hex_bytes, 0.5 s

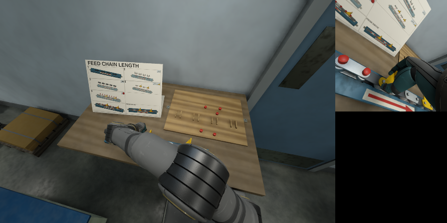R -129 575 328, -1 100 0, 48 0 88, 17, tips 13 18 105, 13 59 105, 5 36 62. Base. Head 13 50. Camera 1503, 0 77 64, 100 0 0

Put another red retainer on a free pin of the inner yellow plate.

5C2C2C6A07FB809A13CBB800800800800800800800800800800800800800800
